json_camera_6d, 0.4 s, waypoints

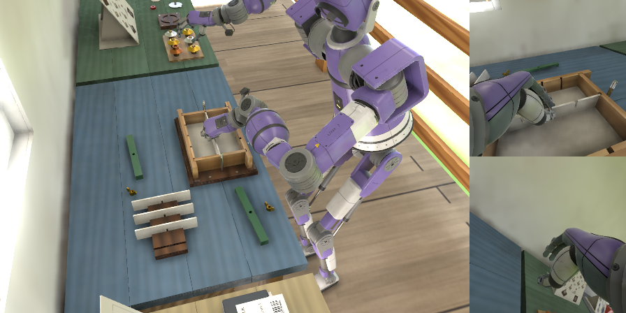R -182 -461 1539, -51 44 74, -85 -35 -39, 40, tips 15 19 124, 24 74 126, 6 74 126, -10 40 66. L -79 -79 1393, -17 33 93, 96 -16 23, 3, tips 16 -35 124, 23 -53 126, 7 -54 125, -10 -39 61. Base. Camera 946, 0 -73 -69
{"right": {"position": [-0.182, -0.461, 1.539], "rotation": [-0.090, 0.828, -0.554, -0.854, -0.351, -0.385], "gripper": 0.040, "thumb": [0.015, 0.019, 0.124], "index": [0.024, 0.074, 0.126], "middle": [0.006, 0.074, 0.126], "ring": [-0.010, 0.040, 0.066]}, "left": {"position": [-0.079, -0.079, 1.393], "rotation": [-0.223, -0.930, 0.291, 0.960, -0.157, 0.233], "gripper": 0.003, "thumb": [0.016, -0.035, 0.124], "index": [0.023, -0.053, 0.126], "middle": [0.007, -0.054, 0.125], "ring": [-0.010, -0.039, 0.061]}, "base": [0.000, 0.000, 0.000]}

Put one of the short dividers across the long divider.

{"right": {"position": [-0.182, -0.461, 1.539], "rotation": [-0.090, 0.828, -0.554, -0.853, -0.351, -0.385], "gripper": 0.040, "thumb": [0.015, 0.019, 0.124], "index": [0.024, 0.073, 0.126], "middle": [0.006, 0.074, 0.125], "ring": [-0.010, 0.040, 0.066]}, "left": {"position": [-0.089, -0.087, 1.343], "rotation": [-0.095, -0.911, 0.402, 0.991, -0.049, 0.123], "gripper": 0.027, "thumb": [0.015, -0.026, 0.124], "index": [0.023, -0.067, 0.126], "middle": [0.007, -0.067, 0.125], "ring": [-0.010, -0.040, 0.065]}, "base": [0.000, 0.000, 0.000]}
